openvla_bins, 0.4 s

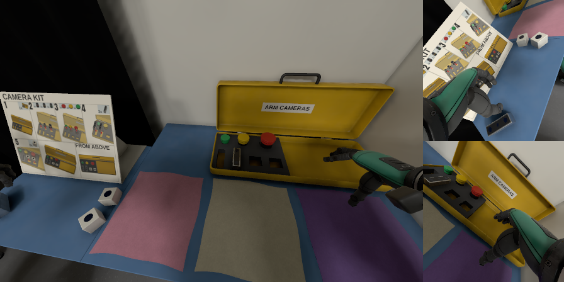R 342 99 374, 1 57 82, -3 -82 57, 96, tips 15 -12 123, 21 106 124, 4 106 125, -13 107 122, -28 104 102. L -600 131 382, 5 73 68, -69 52 -50, 49, tips 15 -15 124, 24 -79 125, 6 -79 125, -10 -41 66, -21 -39 59. Base. Head 8 30. Camera 1208, -3 -73 -68

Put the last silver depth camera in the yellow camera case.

128 128 128 128 128 128 255 128 128 128 128 128 128 128 128 128 128 128 128 128 128 128 83 137 136 128 119 120 130 128 128 128 128 128 128 128 128 128 128 128 128 128 128 128 128 128 128 128 128
